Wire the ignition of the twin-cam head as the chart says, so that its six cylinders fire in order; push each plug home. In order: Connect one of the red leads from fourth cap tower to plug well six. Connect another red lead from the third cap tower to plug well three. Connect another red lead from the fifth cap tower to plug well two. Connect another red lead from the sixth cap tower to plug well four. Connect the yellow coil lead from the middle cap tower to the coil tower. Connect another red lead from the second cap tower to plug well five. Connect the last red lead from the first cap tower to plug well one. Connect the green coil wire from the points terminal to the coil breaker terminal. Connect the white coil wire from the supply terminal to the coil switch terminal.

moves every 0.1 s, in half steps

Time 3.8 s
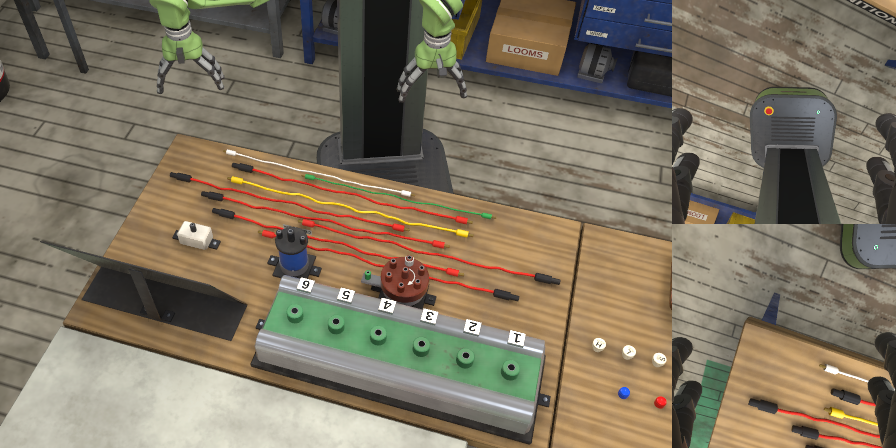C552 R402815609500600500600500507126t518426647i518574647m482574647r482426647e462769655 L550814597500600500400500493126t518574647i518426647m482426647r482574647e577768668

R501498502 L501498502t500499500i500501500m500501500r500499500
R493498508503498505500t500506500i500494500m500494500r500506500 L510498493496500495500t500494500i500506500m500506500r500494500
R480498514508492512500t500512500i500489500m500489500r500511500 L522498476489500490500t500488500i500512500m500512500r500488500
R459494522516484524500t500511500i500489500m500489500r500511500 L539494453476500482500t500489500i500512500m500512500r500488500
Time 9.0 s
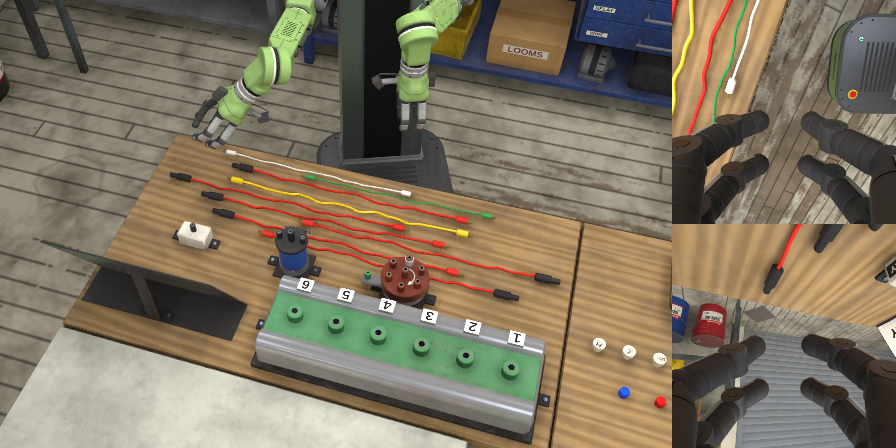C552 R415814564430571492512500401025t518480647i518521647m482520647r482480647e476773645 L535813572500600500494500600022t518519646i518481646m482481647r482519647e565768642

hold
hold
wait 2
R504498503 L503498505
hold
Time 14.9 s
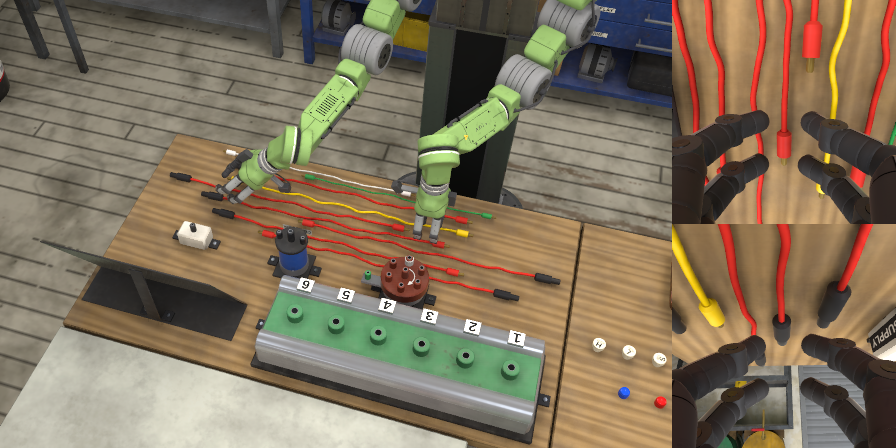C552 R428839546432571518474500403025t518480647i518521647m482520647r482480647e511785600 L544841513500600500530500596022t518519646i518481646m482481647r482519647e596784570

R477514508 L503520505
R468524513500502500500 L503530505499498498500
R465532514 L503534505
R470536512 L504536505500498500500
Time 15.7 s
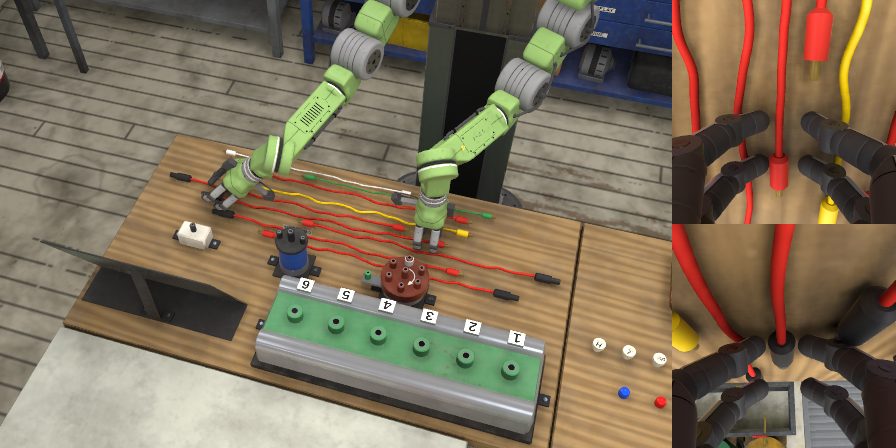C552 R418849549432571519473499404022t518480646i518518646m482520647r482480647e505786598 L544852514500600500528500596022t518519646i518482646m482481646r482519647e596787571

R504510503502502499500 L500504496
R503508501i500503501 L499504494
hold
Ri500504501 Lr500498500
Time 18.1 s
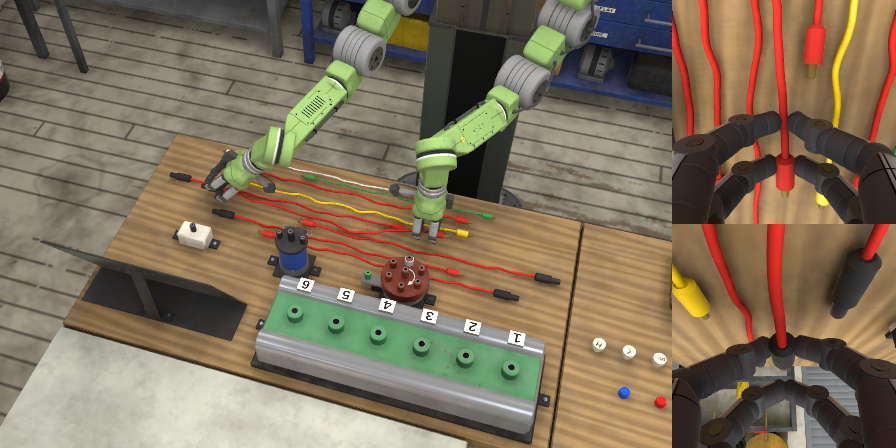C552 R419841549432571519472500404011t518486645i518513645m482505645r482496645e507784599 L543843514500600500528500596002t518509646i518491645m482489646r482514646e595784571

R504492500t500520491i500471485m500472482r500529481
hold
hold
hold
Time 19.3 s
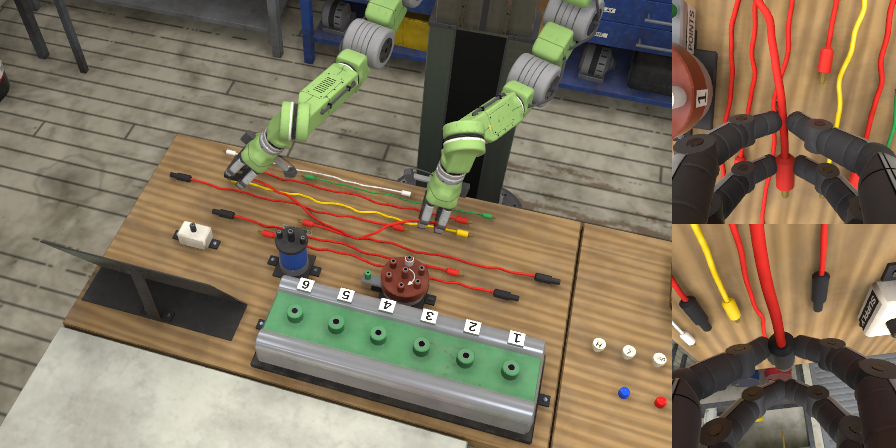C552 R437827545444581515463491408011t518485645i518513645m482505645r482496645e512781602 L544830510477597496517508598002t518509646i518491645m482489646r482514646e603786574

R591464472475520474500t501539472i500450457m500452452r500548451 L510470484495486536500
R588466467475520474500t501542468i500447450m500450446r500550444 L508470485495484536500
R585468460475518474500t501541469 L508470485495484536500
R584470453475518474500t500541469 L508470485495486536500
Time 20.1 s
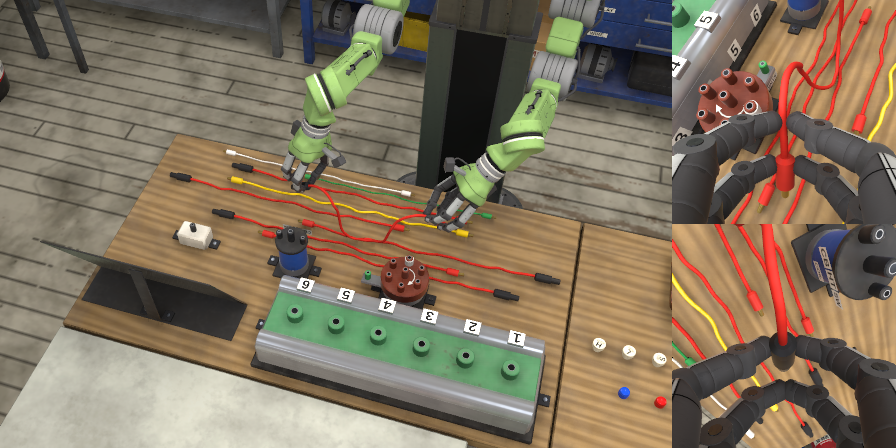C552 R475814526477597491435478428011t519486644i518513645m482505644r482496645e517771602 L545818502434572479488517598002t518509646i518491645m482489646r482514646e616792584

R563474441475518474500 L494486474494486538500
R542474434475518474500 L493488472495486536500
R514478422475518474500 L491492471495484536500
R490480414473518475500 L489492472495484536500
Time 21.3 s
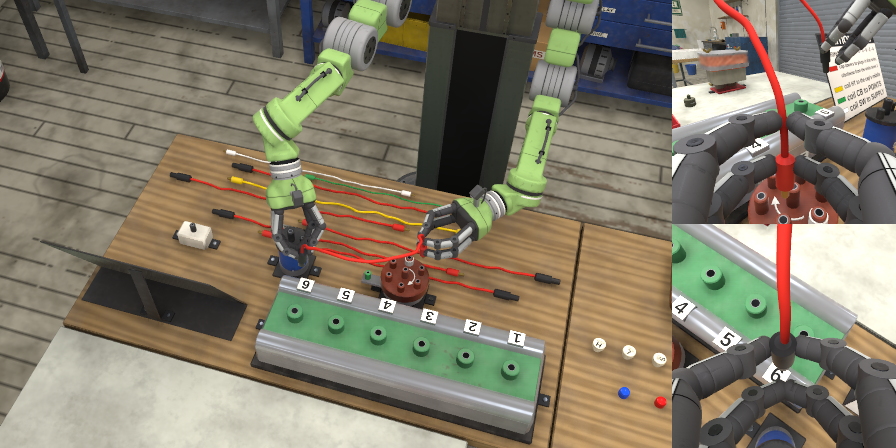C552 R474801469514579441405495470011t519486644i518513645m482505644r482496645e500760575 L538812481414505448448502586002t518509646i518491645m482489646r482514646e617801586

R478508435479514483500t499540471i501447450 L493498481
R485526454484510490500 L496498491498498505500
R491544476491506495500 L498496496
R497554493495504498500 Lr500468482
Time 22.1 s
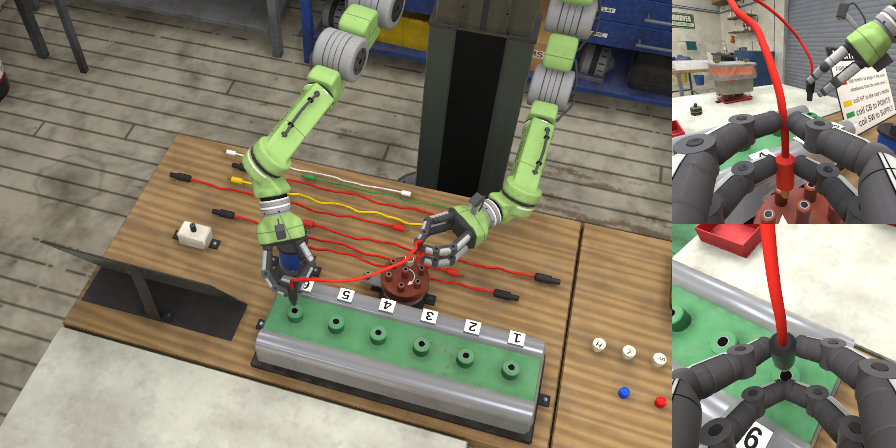C552 R470814457516570431402502478011t518486645i518513645m482505645r482496645e496761569 L536812478416500446446500584002t518509645i518491645m482489646r482514646e616801584

R502498504t500524488i502464478m500466476r500534475 Lt500478488r500467482
Rt500519491i502470483m500472482r500529481
Ri502470483
Rt500520491i502470484
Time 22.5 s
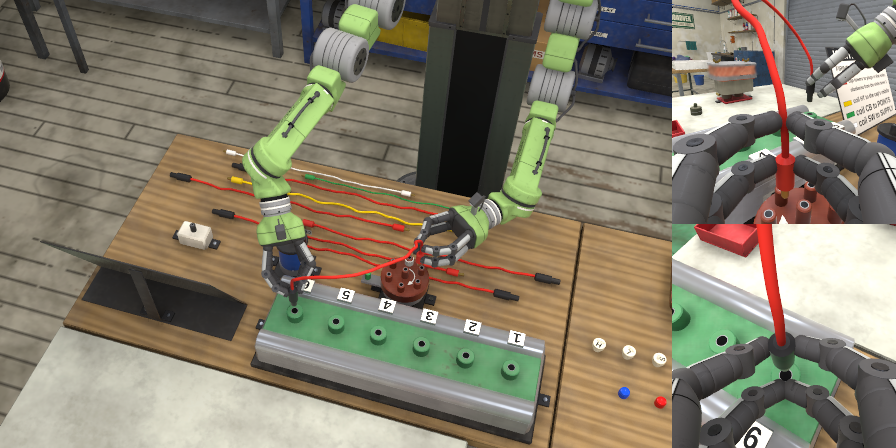C552 R470814457516570431402501478012t518485645i518513645m482505645r482496645e496762569 L536812478416500446446500584002t518509646i518491645m482489646r482514646e616801584

Ri502470484
Rt500521490i502470483
R502504504i502471484 Lr500468482
R501516506498498501500i502471484 Lt500479488
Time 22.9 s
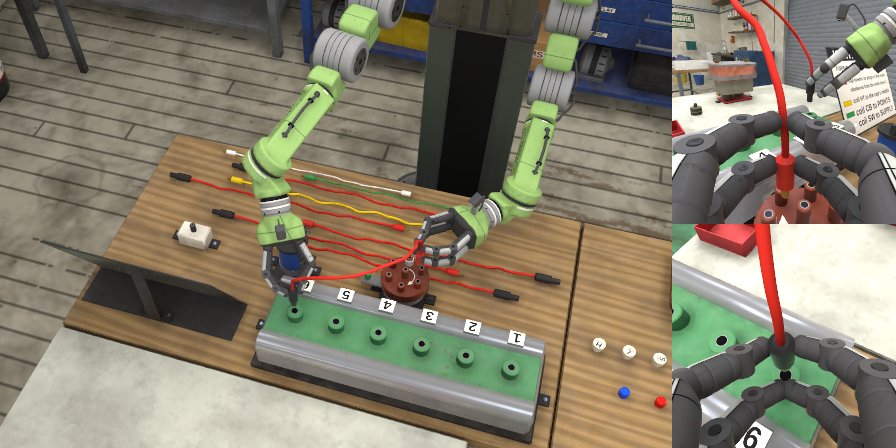C552 R470814457516570431402501478012t518485646i518513645m482505645r482496645e496762569 L536812478416500446446500584002t518509646i518491645m482489646r482514646e616801584

R499524507i502471484
R499528507499500498500i502470484
R500522504i502470484 Lt500478488r500467482
R502516504500500500500i502471484
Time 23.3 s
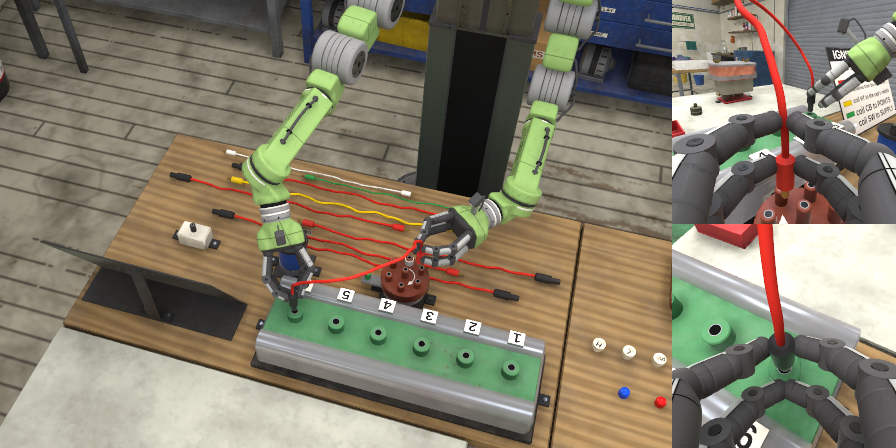C552 R470820458517570431403502478012t518485646i518513645m482505645r482496645e496764569 L536812478416500446446500584002t518509645i518491645m482489646r482514646e616801584

R503508501i502470483
R504508503i502470483
R502508504i502470483
R502510504i502471484
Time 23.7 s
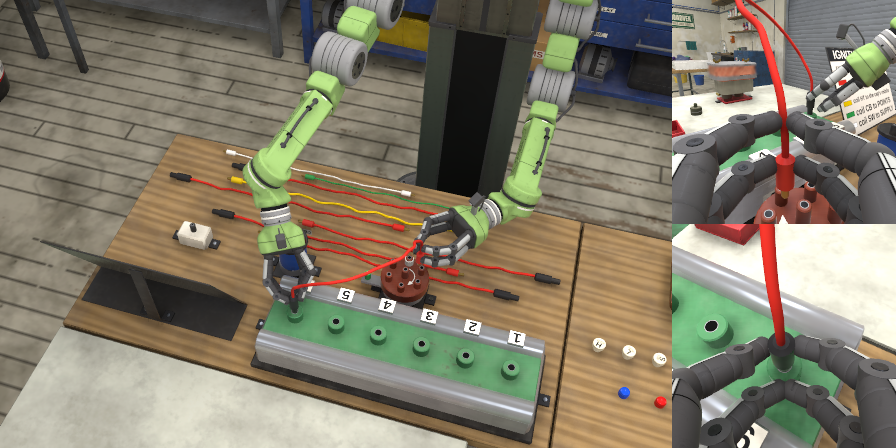C552 R470823458517570430403502478012t518485646i518513645m482505645r482496645e495764569 L536812478416500446446500584002t518509646i518491645m482489646r482514646e616801584

R502510504i502471484 Lt500479488r500468482
Rt500523488i502468481m500469479r500532478
Rt500528485i501462475m500464473r500537472
Rt500532481i501457469m500459466r500541465 Lt500478488r500467482
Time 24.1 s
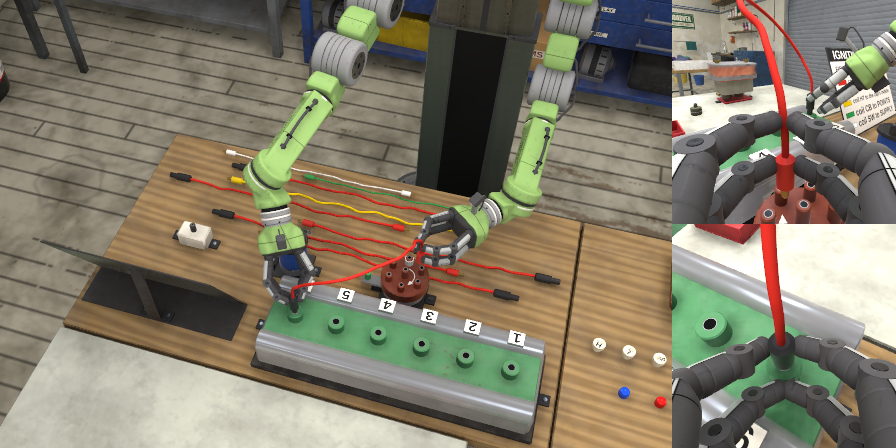C552 R470823458517569430403501478012t518485645i518513645m482505645r482496645e495764569 L537812478416500446446500584002t518509645i518491645m482489646r482514646e616801584

Rt500535477i501453463m500455460r500545458
Rt500539473i501450456m500452453r500548451
R502510504t501541469i501447449m500450446r500550444
R503522505i501447449
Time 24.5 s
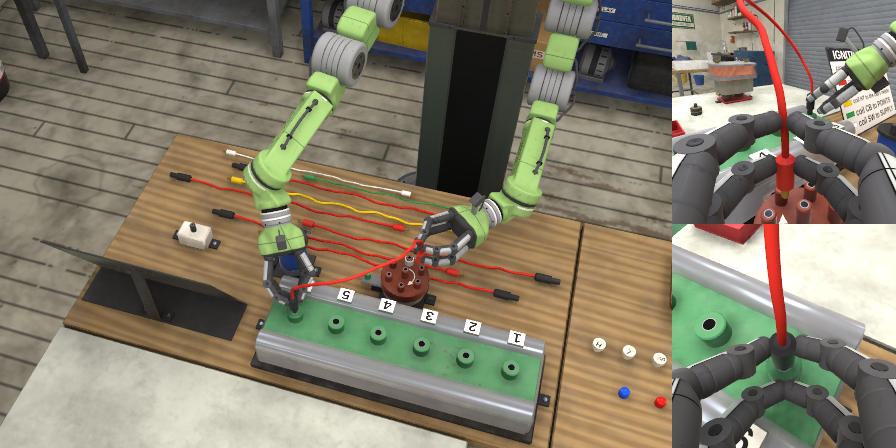C552 R470824458517569430403501478011t519486645i518513645m482504644r482496645e495764569 L537812478416500446446500584002t518509646i518491645m482489646r482514646e616801584

R503534507i501447450 Lt500479488r500468482
R505544511t499540471i501447450r500550445
R506556513t499540470i500447451
R507566514
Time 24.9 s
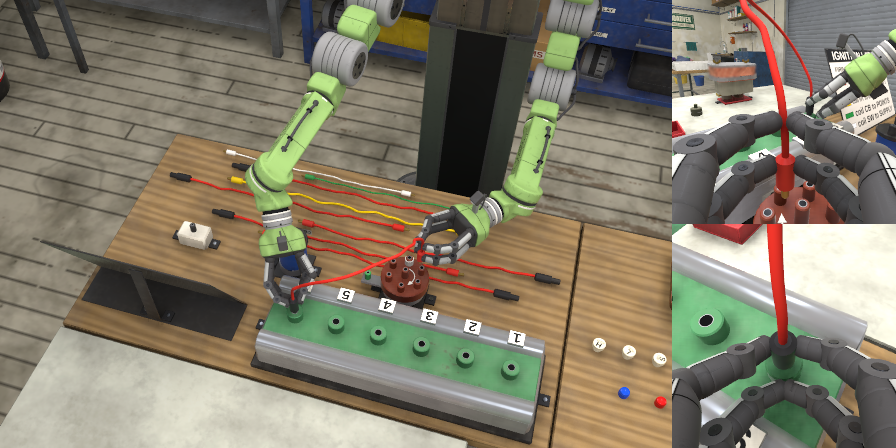C552 R470825458516568428402500478010t519487644i518513644m482504644r482496645e495765568 L537812479416499446446500584002t518509645i518491645m482489646r482514646e616801583

R506568517 L498502496t500478488r500467482
R508578521
R508582521
R508582521
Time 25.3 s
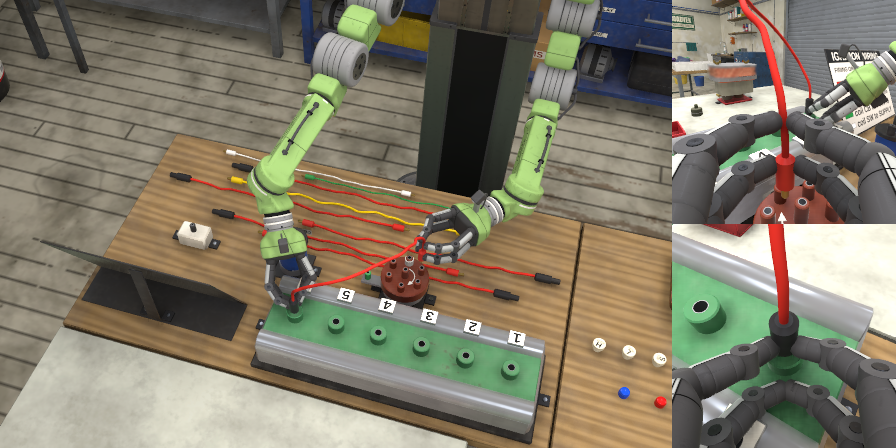C552 R470830460516567428402500479006t519490642i518512644m482505644r482497644e495767569 L538811479416499446446500584002t518509646i518491645m482489646r482514646e616801583

R506548508t499536473m500450447 Lt500479488r500468482
R504536505
R504522500
R504508498
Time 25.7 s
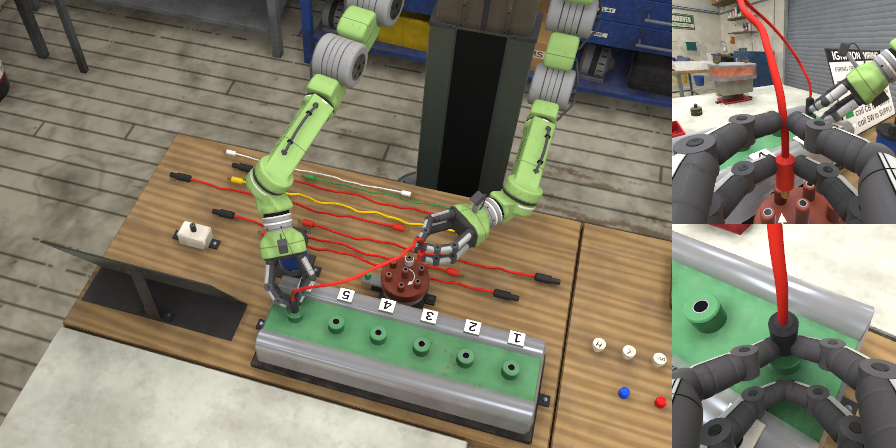C552 R470829460517568429402501478006t518491642i518512644m482505644r482497644e495766569 L537812479416499446446500584002t518509646i518491645m482489646r482514646e616801583

R503502496
hold
hold
hold
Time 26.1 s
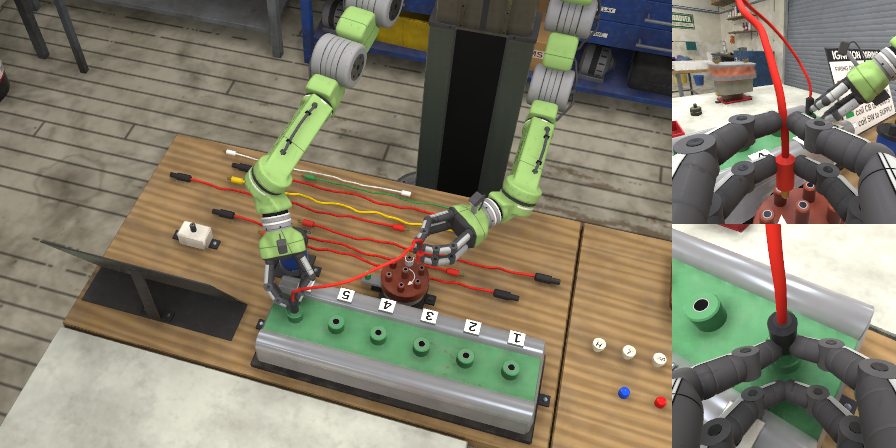C552 R469829460517569430403501478004t517492641i518512644m482505644r482496644e495766569 L536812478416500446446500584002t518509646i518491645m482489646r482514646e616801583

R504502500
R507502506t501534475i500449452m500451448r500549447
Rt501525485i500457468m500460466r500540465
Rt501506499i500482492m500487492r500512492
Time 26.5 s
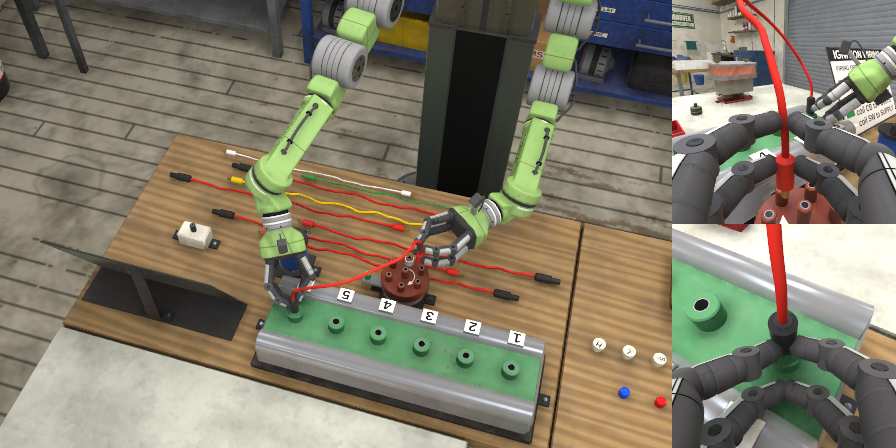C552 R470829460517569430402501478004t517492641i518512644m482505644r482496644e496767570 L536812478416500446446500584002t518509646i518491645m482489646r482514646e616801583

Rt501491505i500505502m500512502r500487502
R508504503t501488505i500508502m500514502r500483502
Rt501487504i500510502r500481502
Ri500508502r500481503
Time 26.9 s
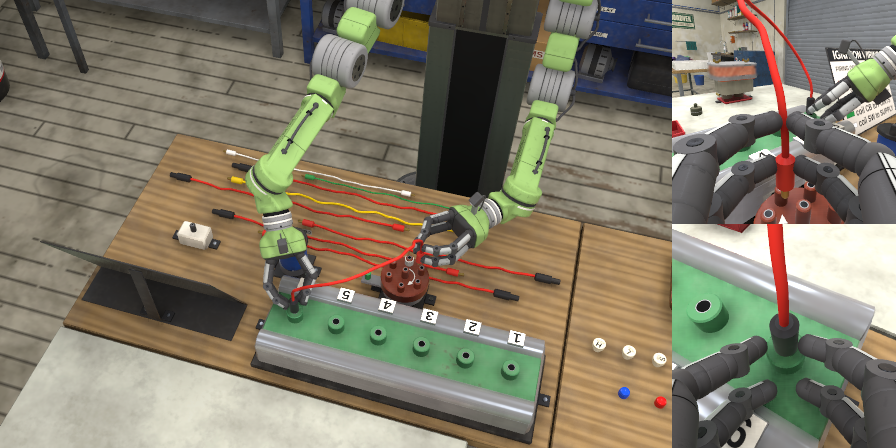C552 R470829460517569430402502478024t518479647i518519646m482518646r482485645e496767570 L537812478416500446446500584002t518509646i518491645m482489646r482514646e616801584

Rt500499500i500503500r500485502
R505502506i500499500r500487502
R504486503r500489502
R502466499t500501500r500491502
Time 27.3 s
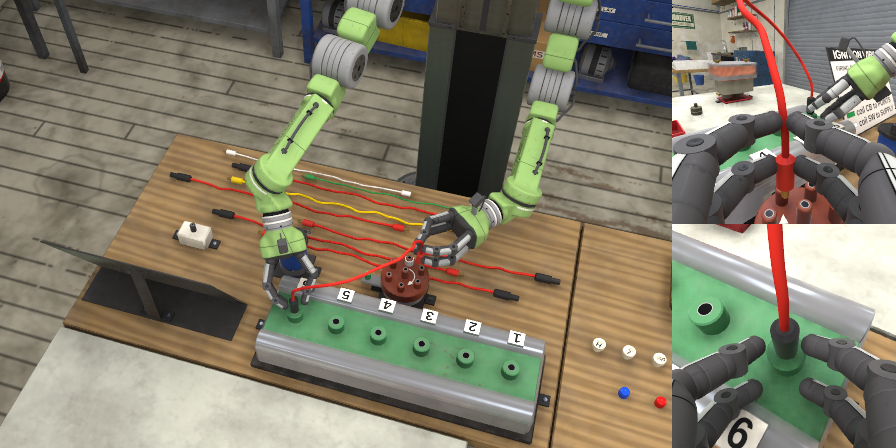C552 R470827459517570431403502478024t518480647i518520647m482519646r482473647e496766570 L537812478416500446446500584002t518509646i518491645m482489646r482514646e616801584

R499448494r500497501
R499446494r500506500
R501466497r500509499
hold
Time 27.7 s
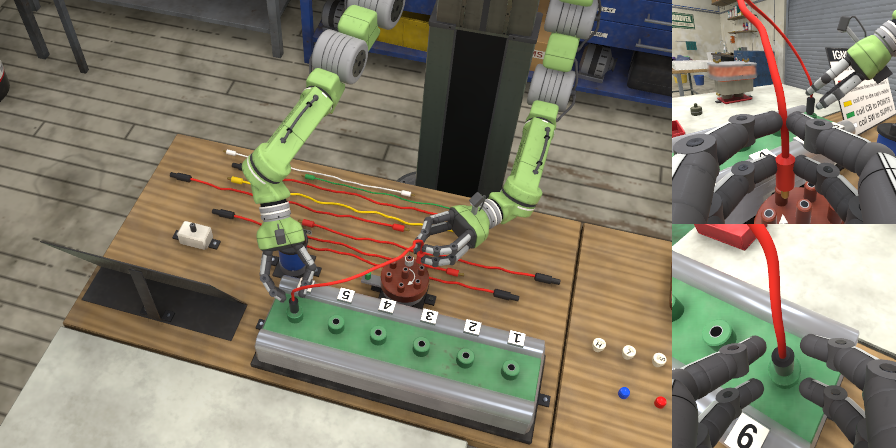C552 R470819458517570430402502478023t518480647i518520647m482519646r482476647e496763569 L537812478416500446446500584002t518509646i518491645m482489646r482514646e616801584

hold
Rt500503500i500497500m500498500r500503500
Rt500505500i500495500m500495500r500505500
Rt500505500r500505500
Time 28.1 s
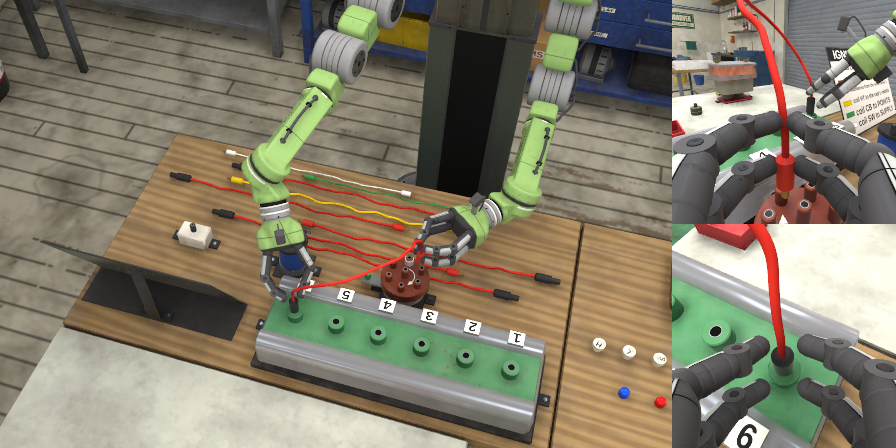C552 R469819458517570430403502478017t518484647i518517647m482517647r482482647e496763569 L537812478416500446446500584002t518509646i518491645m482489646r482514646e616801584

Rt500505500i500495500m500495500r500505500
Rt500505500i500495500m500495500r500505500
Rt500505500i500495500m500495500r500505500
Rt500505500i500495500m500495500r500505500
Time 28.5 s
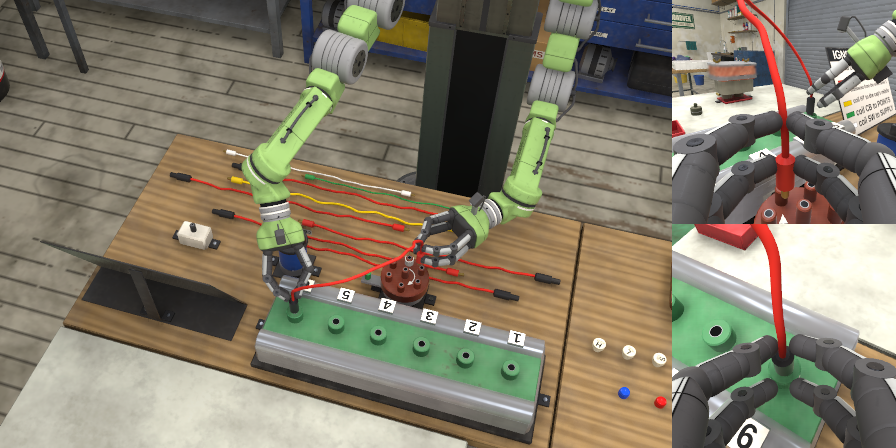C552 R470819458517570430403502478006t518489647i518511647m482511647r482488647e496763569 L537812478416500446446500584002t518509646i518491645m482489646r482514646e616801584

Rt500505500i500495500m500495500r500505500
Rt500506500i500495500m500495500r500505500
Rt500507499i500494500m500495500r500505500
Rt500502499i500493499m500495500r500506500
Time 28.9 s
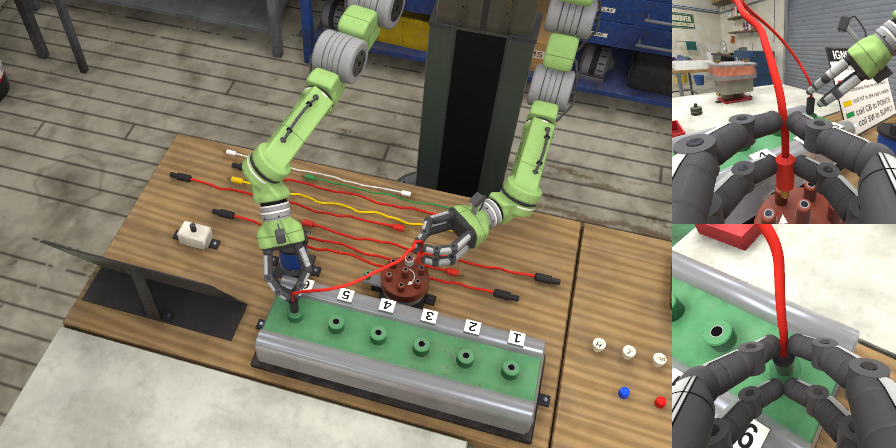C552 R470819458517570430403502478003t518491648i518510648m482507647r482492647e496763569 L537812478416500446446500584002t518509646i518491645m482489646r482514646e616801584

Ri500497499m500494500r500506500
Rm500494499r500507499
Rt500515494i500483492m500485492r500516492
Rt500532481i500459471m500462470r500539470
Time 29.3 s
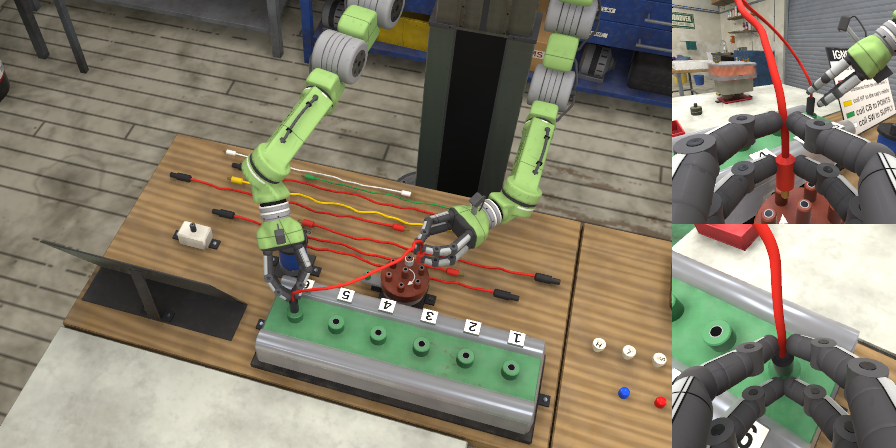C552 R470819458517570430403502478003t518490648i518509648m482505648r482494648e496763569 L537812478416500446446500584002t518509646i518491645m482489646r482514646e616801584

Rt500544465i500446446m500448445r500552445
R501500502t501546459i500443437m500447437r500553437
R501510502i500444438m500448439r500552439
R502518504t500545461i500444439m500448440
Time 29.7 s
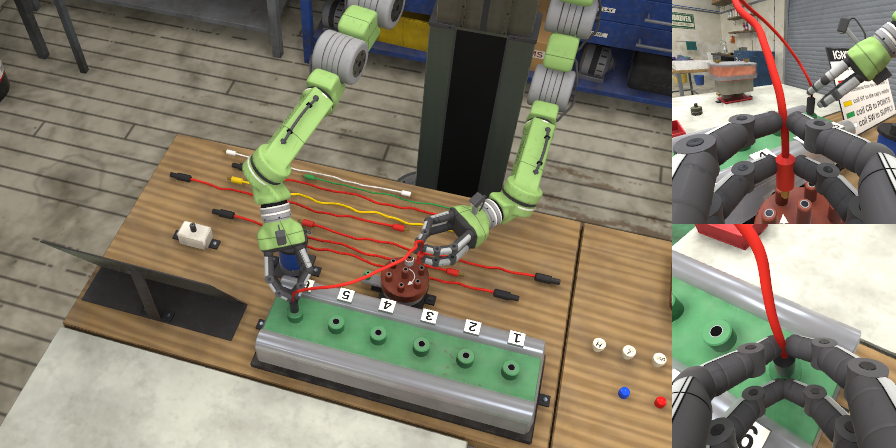C552 R470820458517569430403501478000t518492646i518508646m482504646r482496646e496763569 L537812478416500446446500584002t519509646i518491645m482489646r482514646e616801584

R502526508i500444440r500552440
R502534510t500545463i500445441
R503542512
R504552514
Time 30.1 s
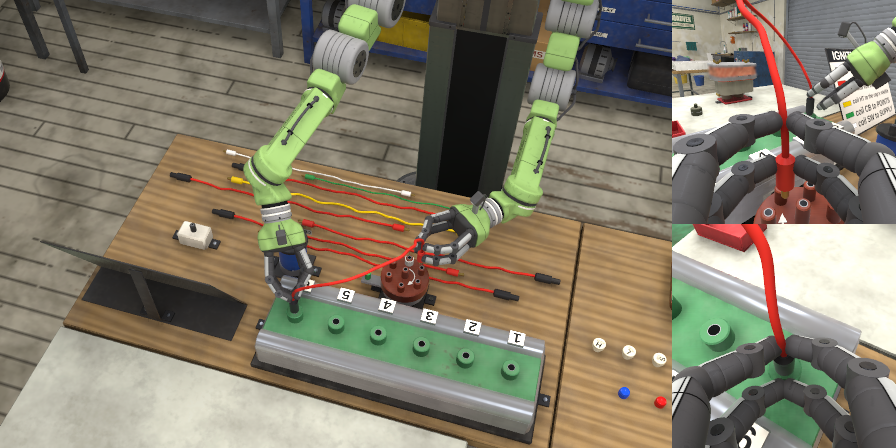C552 R470821458517568428402501478000t518492645i518508646m482504646r482496646e495764569 L537812479416499446446500584002t519509646i518491645m482489646r482514646e616801584

R505560515
R506568517i500444442
R507576519t500544464
R509578518
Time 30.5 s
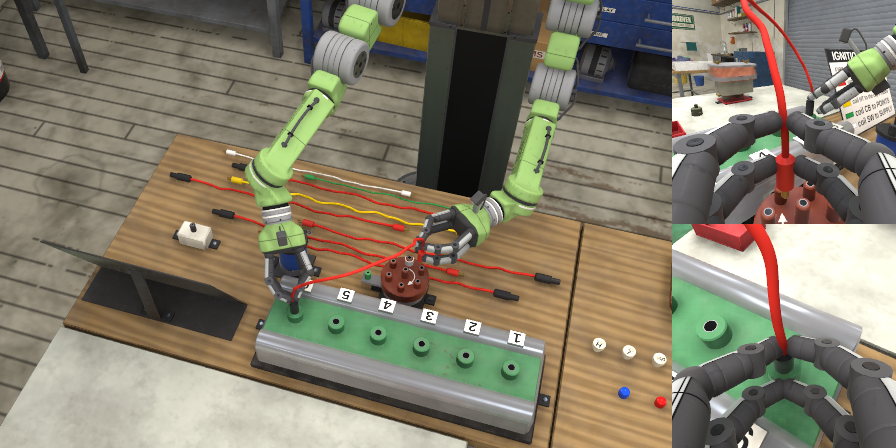C552 R470823459516566427402500478000t518493644i518509645m482504646r482496646e495766570 L537812479416499446446500584002t519509646i518491645m482489646r482514646e616801583

R509574518t500541468i500445448m500449445r500551445
R509570518t500539472i500447455m500451452r500549452
R506556513t500536476i500450461m500454458r500546458
R505536506t500533480i500454467m500458464r500543464
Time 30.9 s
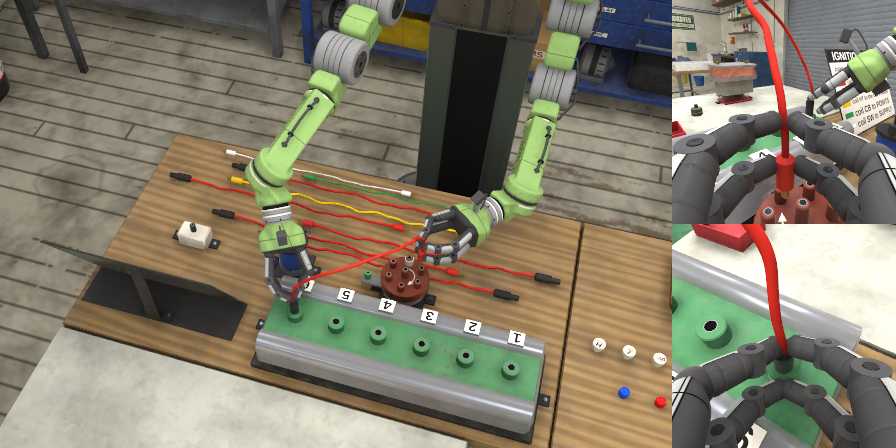C552 R470823459516566426402500478000t518493645i518509645m482504646r482496646e495766570 L537812479416499446446500584002t519509646i518491645m482489646r482514646e616801583

R504518503t500530483i500458472m500461470r500539470
R503508501
R502508504t500531481i500456470m500460469r500540469
Rt500532480i500455469m500460468r500541468
